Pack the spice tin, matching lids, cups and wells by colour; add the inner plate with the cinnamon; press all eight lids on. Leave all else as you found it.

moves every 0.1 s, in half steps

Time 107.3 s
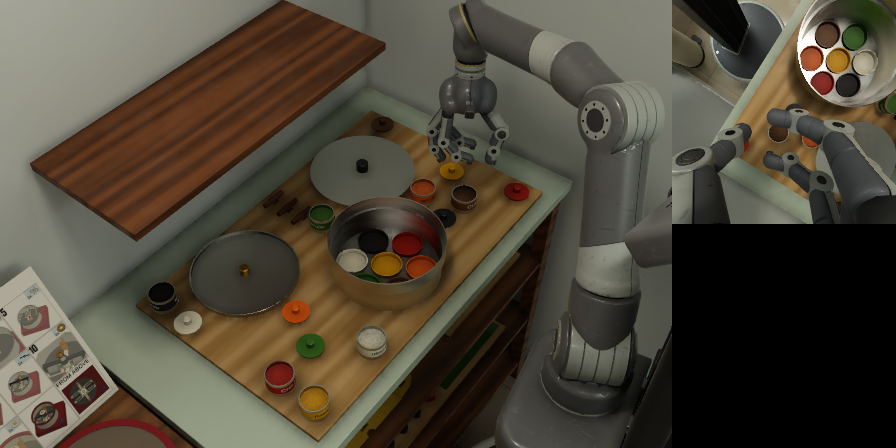C547 R555782560497597477402501518078t500443676i530489662m500545678r470484660e602702489

R451512501494536501500i500498497r500498497
R451512501493536503500i500498497r500499497
R452512499493536505500i500498497r500499497e499510518
R452512499493536503500i500498497r500499497
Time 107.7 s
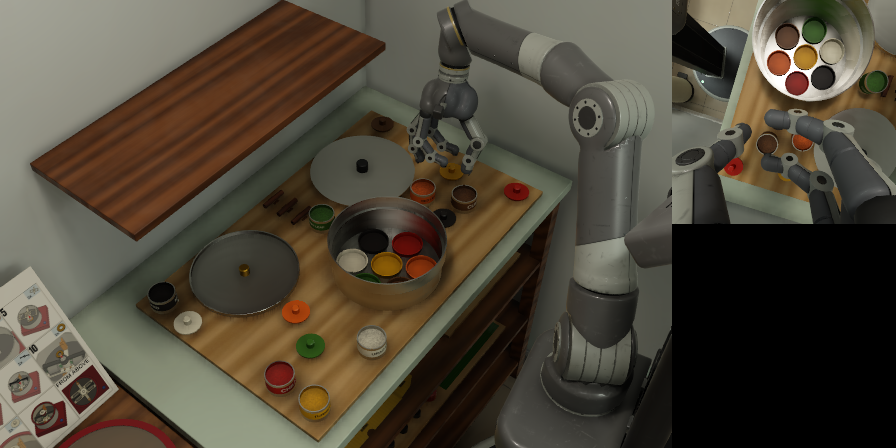C547 R544785560489596473411502545078t500443676i530487658m500545678r470482656e600704493

R452512499493536503500i500499497r500499497
R452512499495536505500i500499497r500499497
R454510499495536505500i500499497r500499497
R454510497495536505500i500499497r500499497
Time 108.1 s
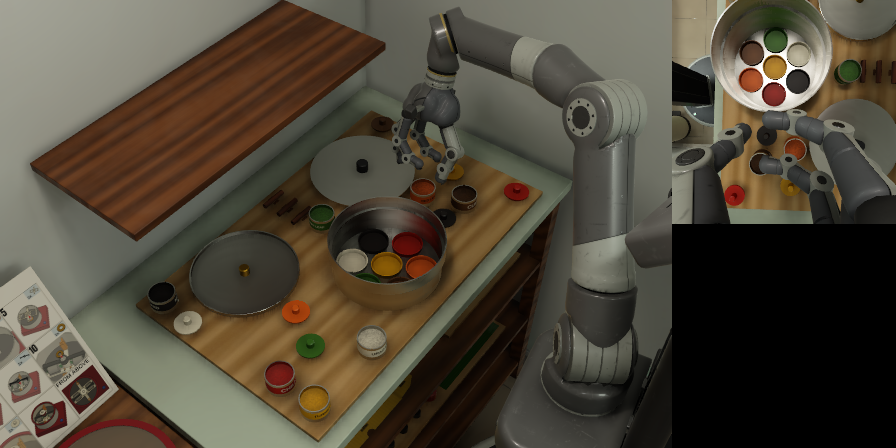C547 R532787560479594473426503568078t500443676i530485654m500545678r470481652e598706495

R452512499495536505500i500499497r500499497
R452512499497536506500r500499497
R452512499497536508500r500499497
R452512497497536508500r500499496
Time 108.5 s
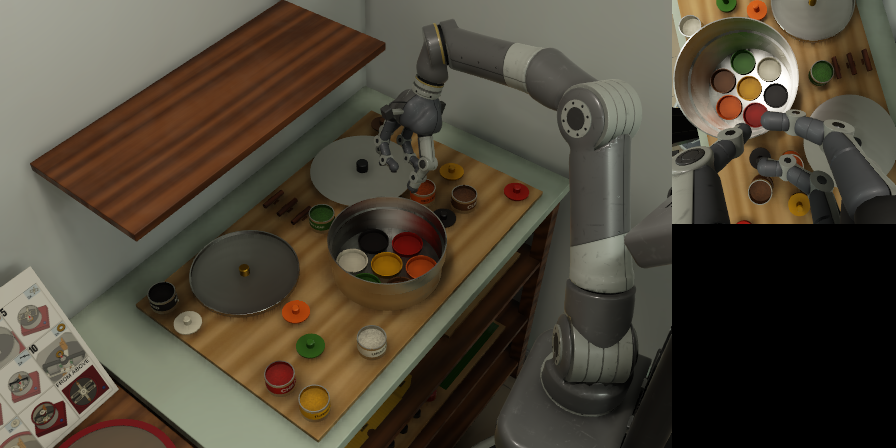C547 R521790560468592478448503585078t500443676i530484652m500545678r470479649e596705494

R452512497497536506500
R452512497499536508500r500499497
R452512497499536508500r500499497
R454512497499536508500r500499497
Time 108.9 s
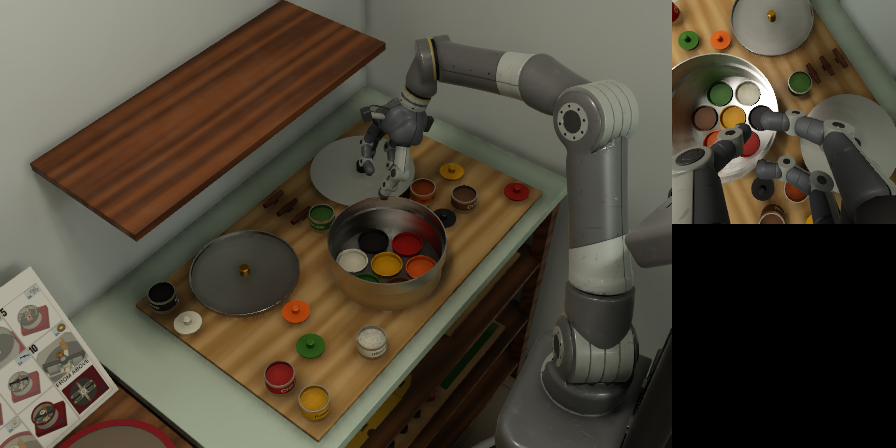C547 R510793559459590486474503596078t500443676i530484652m500545678r470478645e593704492

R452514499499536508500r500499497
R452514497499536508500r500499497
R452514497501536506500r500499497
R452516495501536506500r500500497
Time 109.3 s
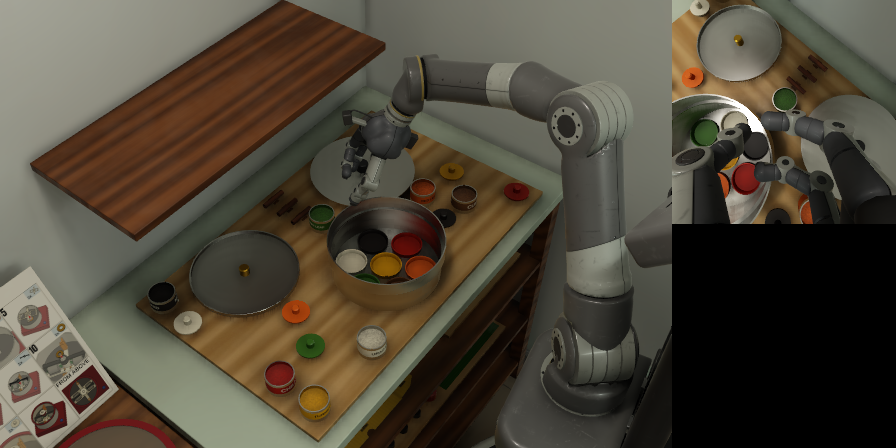C547 R499796559452588498501503600078t500443676i530484652m500545678r470477641e590702488

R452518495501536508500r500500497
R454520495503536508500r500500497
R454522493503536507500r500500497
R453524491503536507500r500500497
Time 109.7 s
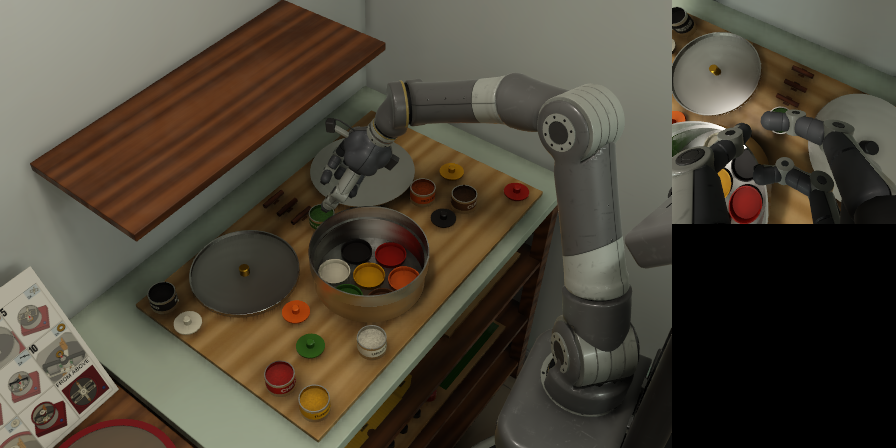C547 R490800559448585510525504597078t500443676i530484652m500545678r470477638e586701485

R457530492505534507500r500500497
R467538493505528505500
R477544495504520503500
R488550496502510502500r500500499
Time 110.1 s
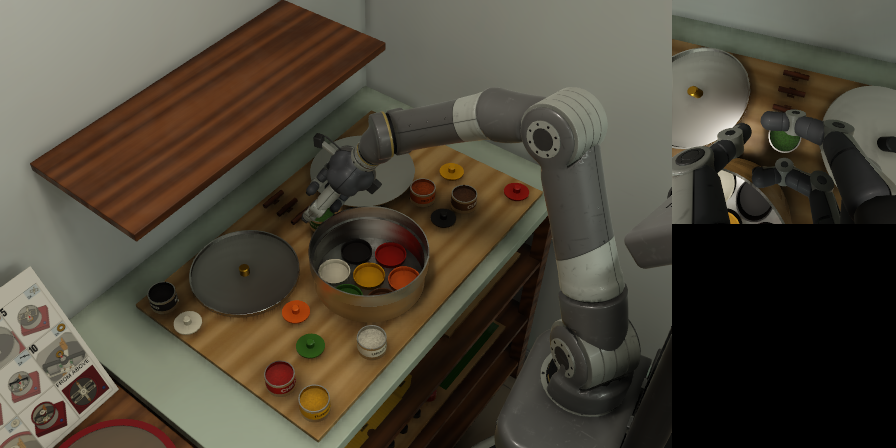C547 R482808557449583523545503589078t500443676i530484652m500545678r470477635e579701483

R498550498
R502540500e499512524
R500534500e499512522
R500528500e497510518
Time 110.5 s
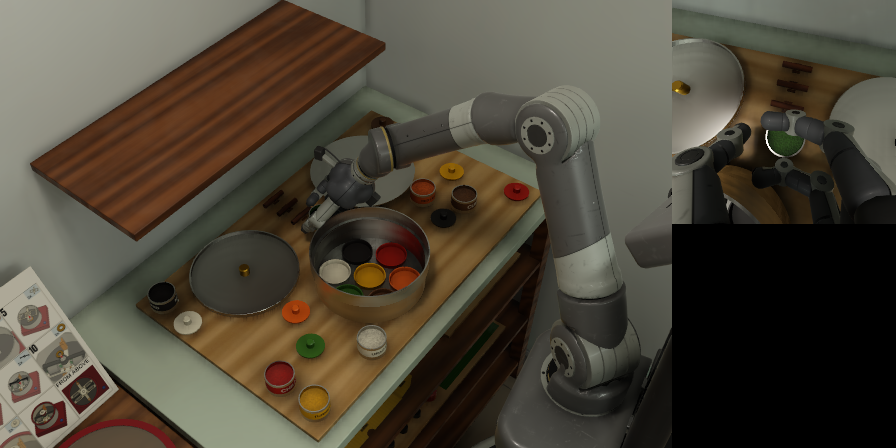C547 R481818558449583524547504588079t500443676i530484652m500545678r470477634e578704487

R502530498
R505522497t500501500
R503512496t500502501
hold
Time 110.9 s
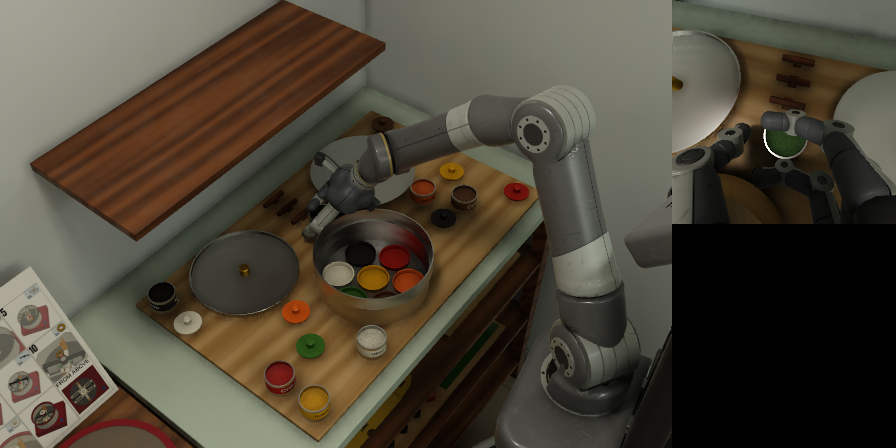C547 R481821557449583523547504588078t500444676i530484652m500545678r470477634e577705490

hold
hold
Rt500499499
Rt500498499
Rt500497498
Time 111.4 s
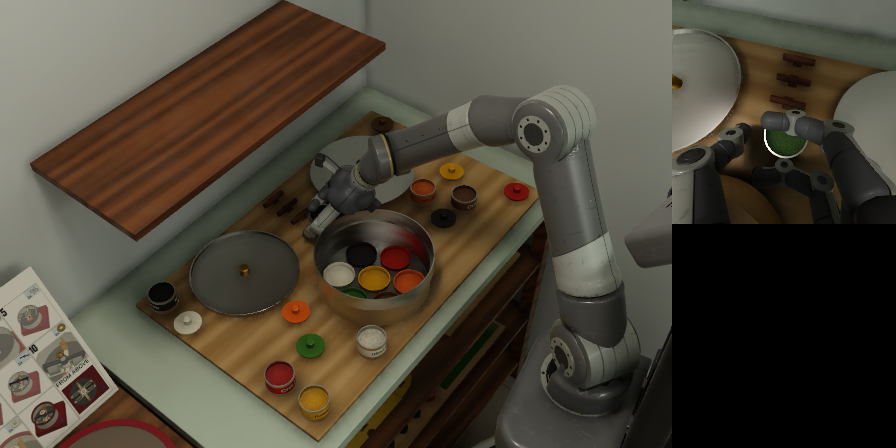C547 R481821557449583524546503589078t500444676i530484652m500545678r470477634e577705490

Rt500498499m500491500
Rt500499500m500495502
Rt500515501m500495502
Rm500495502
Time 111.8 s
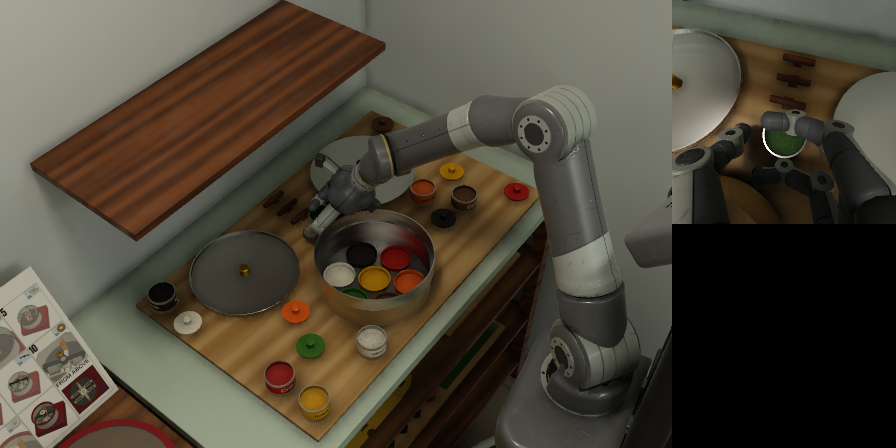C547 R481821557449583524546503589069t500447676i530484652m500540680r470477634e577705490

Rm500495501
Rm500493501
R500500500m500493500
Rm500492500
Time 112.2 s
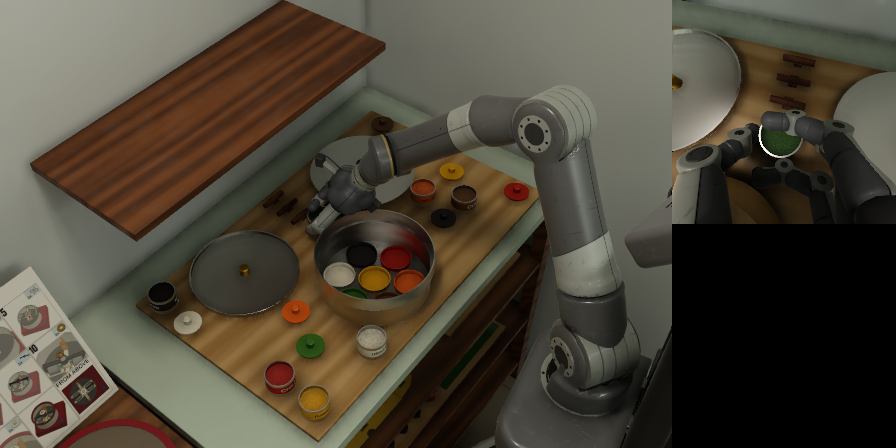C547 R481821557449582524546503589054t500456676i530484652m500534681r470477634e577705490

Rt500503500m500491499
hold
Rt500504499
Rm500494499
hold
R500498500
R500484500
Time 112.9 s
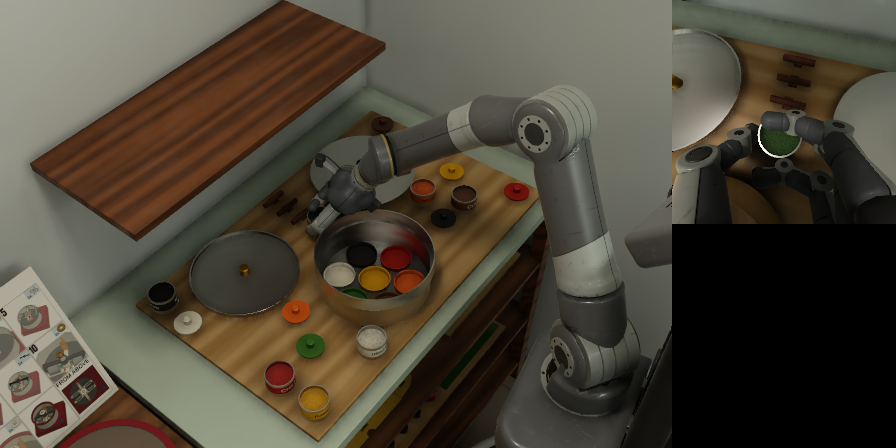C547 R482821557449582524546503589053t500456676i530484652m500532682r470477634e577705490

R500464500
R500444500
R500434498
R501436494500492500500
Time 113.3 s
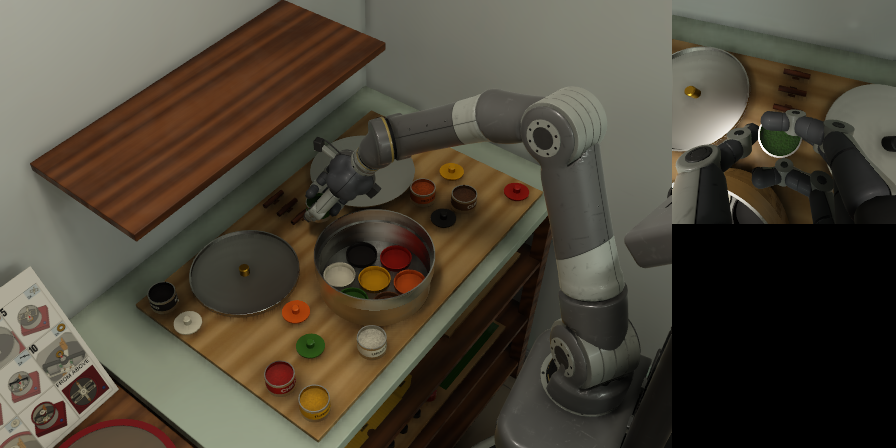C547 R481809557448582524545503589053t500456676i530484652m500532682r470477634e579701484

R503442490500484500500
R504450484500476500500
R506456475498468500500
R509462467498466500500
